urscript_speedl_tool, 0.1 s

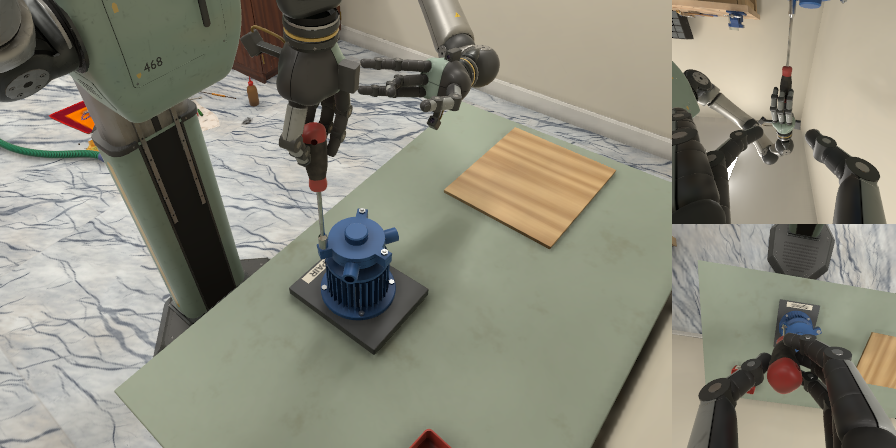R -50 400 519, -8 100 3, 47 1 88, 24, tips 0 -22 144, 23 9 147, 0 19 146, -23 11 146. L 97 446 691, -64 -21 -74, 76 0 -65, 48, tips 0 34 145, 23 -101 131, 0 -32 147, -23 -103 129. Base. Camera 761, -4 73 68, 100 5 0

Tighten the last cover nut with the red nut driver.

speedl(in_tool([0.000, 0.000, 0.000, 0.00, 0.00, 0.00]), a=5) # right
rq_move(238) # right
set_thumb([0.000, 0.000, 0.000]) # right
set_index([0.000, 0.000, 0.000]) # right
set_middle([0.000, 0.000, 0.000]) # right
set_ring([0.000, 0.000, 0.000]) # right
speedl(in_tool([0.000, 0.000, 0.000, 0.00, 0.00, 0.00]), a=5) # left
rq_move(159) # left
set_thumb([0.000, 0.000, 0.000]) # left
set_index([0.000, 0.000, 0.000]) # left
set_middle([0.000, 0.000, 0.000]) # left
set_ring([0.000, 0.000, 0.000]) # left
set_base([0.000, 0.000, 0.00])
